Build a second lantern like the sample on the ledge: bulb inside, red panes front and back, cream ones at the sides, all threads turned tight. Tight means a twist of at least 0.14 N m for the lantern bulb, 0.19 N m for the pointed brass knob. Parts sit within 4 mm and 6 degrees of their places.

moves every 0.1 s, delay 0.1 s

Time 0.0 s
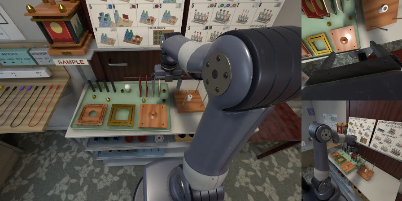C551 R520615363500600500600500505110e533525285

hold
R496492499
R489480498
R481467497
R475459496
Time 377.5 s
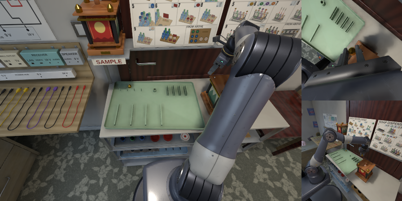C551 R585614392478597513552500585024e560539311

R509502501500482500500
R509502501500482500500
R508502501500484500500
R505501500500490500500
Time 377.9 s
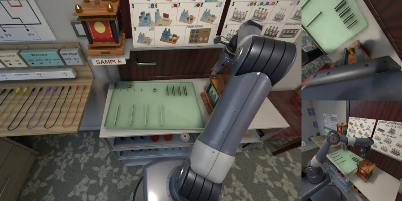C551 R589615393475597507528500596024e564543316

hold
hold
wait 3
R499499499
hold
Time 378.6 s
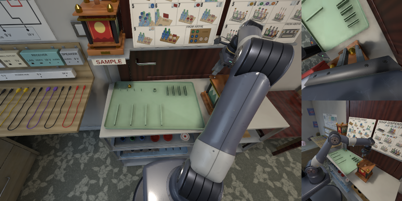C551 R589615393475597506525500597024e564544316

hold
hold
R503500500500492500500
R507502500500484500500
R510503501500482500500
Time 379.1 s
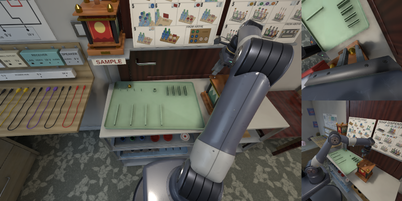C551 R590616393475597504517500599024e566546318

R510503501500483500500
R507507500500487500500
R504511499500491500500
R501507499
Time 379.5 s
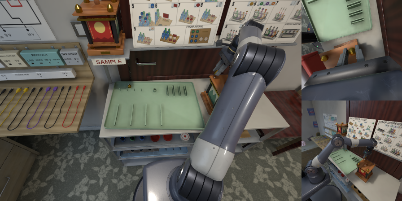C551 R594619394474597498494500600024e568550322

R500502499
hold
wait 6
R500503499
R499506498
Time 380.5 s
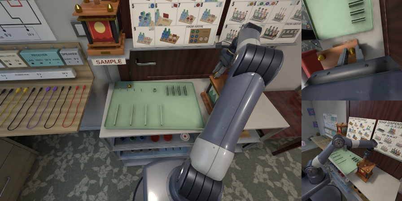C551 R594620394474597498492500600024e568550322

R499507498
R500506499
hold
R500501499
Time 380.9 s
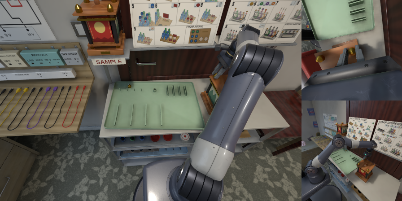C551 R594623394474597498492500600024e569551322

R500499499
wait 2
R500500499
R501501500
hold
R501500500
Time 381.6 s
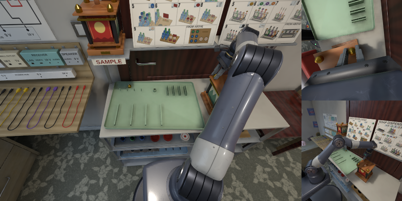C551 R594624394474597498492500600024e569551323

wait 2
R501500499501500500510
R501500499501500500507
hold
R500500500
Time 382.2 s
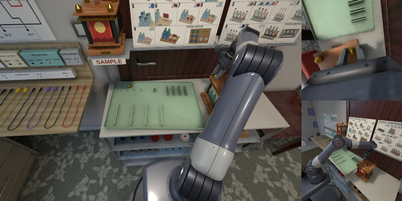C551 R594624394474597498492500600031e569551322

R500500500500500496500
R501499499501500489500
R502498499502500484500
R502498499502500483500
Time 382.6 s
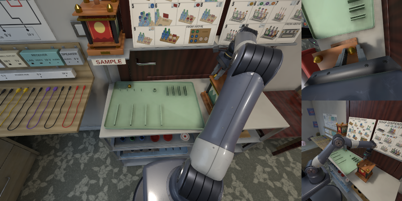C551 R594624394484599499492500600031e565547320

R502499499502492487500
R501499499501478493500
R500499499500469498500
R500500499500466499500
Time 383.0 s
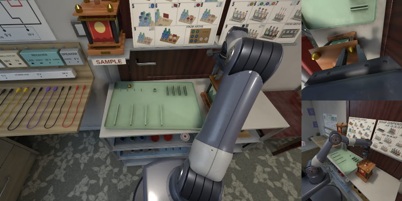C551 R595624394500600500471500596031e561545319

R500500499500474500500
R500499499500488500500
hold
hold
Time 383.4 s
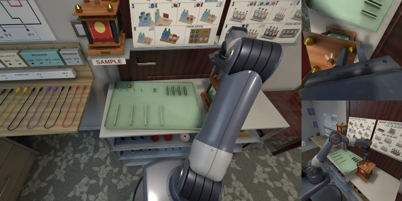C551 R595624394500600500444500583031e561545319

R500499499500500500500
hold
hold
R500500499500500500487
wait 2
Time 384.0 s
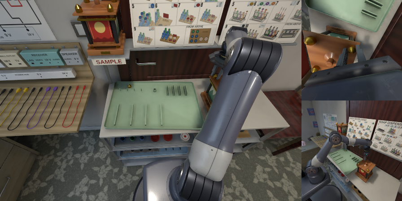C551 R595624394500600500444500583024e561545319

hold
R500499499500512500500
R500499499500533500494
R500499499501548500500
